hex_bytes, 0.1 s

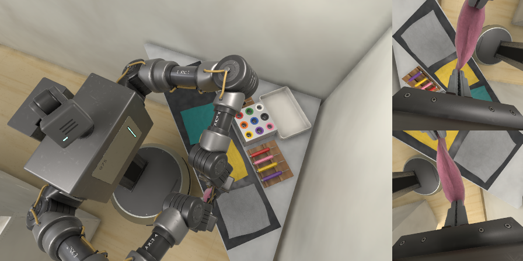R -39 957 35, 0 100 -1, 90 0 -44, 2. L 20 958 155, 1 100 0, -90 0 44, 3. Base. Camera 1969, -5 93 35, 100 6 0

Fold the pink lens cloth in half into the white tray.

800800800800800800F7C800800800800800800F7583B8007FF
